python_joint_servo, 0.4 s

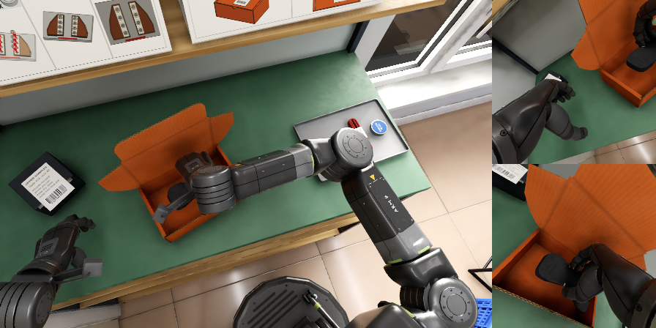R joints 103 14 -74 91 57 -99 75, 566 5 958, -1 0 -100, 100 -9 -1, 42, tips 15 11 125, 21 68 126, 4 68 127, -13 66 121, -27 59 109. L joints 115 59 -85 97 90 -70 26, 567 261 990, -4 -11 -99, -96 28 0, 73, tips 15 -3 124, 21 -91 126, 4 -91 125, -12 -91 122, -28 -93 108. Torso joints 176. Base. Camera 308 65 1652, 29 -26 -92, -61 -79 3
right.servo_j([1.802, 0.240, -1.300, 1.588, 0.994, -1.729, 1.304])
right.gripper.move(0.042)
right.move_thumb(0.015, 0.011, 0.125)
right.move_index(0.021, 0.068, 0.126)
right.move_middle(0.004, 0.068, 0.127)
right.move_ring(-0.013, 0.066, 0.121)
right.move_little(-0.027, 0.059, 0.109)
left.servo_j([2.006, 1.025, -1.487, 1.690, 1.574, -1.229, 0.460])
left.gripper.move(0.073)
left.move_thumb(0.015, -0.003, 0.124)
left.move_index(0.021, -0.091, 0.126)
left.move_middle(0.004, -0.091, 0.125)
left.move_ring(-0.012, -0.091, 0.122)
left.move_little(-0.028, -0.093, 0.108)
torso.move(0.176)
base.move(0.000, 0.000, 0.000)

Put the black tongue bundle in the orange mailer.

right.servo_j([1.696, 0.247, -1.389, 1.620, 0.896, -1.636, 1.372])
right.gripper.move(0.027)
right.move_thumb(0.017, 0.038, 0.120)
right.move_index(0.021, 0.054, 0.123)
right.move_middle(0.005, 0.057, 0.124)
right.move_ring(-0.013, 0.065, 0.120)
left.move_index(0.021, -0.091, 0.125)
left.move_ring(-0.013, -0.091, 0.122)
left.move_little(-0.028, -0.092, 0.108)
